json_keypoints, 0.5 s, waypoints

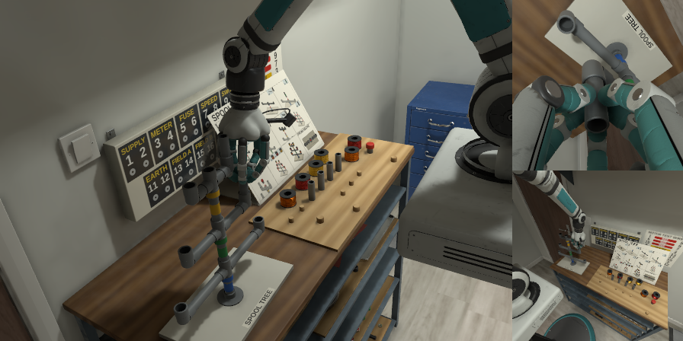R 533 90 271, 3 19 -98, 9 98 20, 15, tips 0 -16 146, 14 -4 146, 8 11 146, -9 12 146, -16 -5 146. Base. Camera 12 757 767, 51 -70 -50, -84 -54 -10
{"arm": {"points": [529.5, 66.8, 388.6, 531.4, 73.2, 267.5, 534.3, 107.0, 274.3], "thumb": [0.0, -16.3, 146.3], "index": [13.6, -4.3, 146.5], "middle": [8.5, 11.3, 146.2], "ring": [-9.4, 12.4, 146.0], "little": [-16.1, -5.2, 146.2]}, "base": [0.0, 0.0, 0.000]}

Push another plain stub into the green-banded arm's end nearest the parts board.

{"arm": {"points": [529.8, 71.1, 378.7, 532.3, 82.0, 258.8, 534.1, 101.6, 262.3], "thumb": [0.0, -3.8, 139.3], "index": [-4.9, 2.2, 134.9], "middle": [-3.0, -2.2, 136.2], "ring": [2.6, -1.6, 135.5], "little": [1.9, -0.1, 135.6]}, "base": [0.0, 0.1, 0.000]}
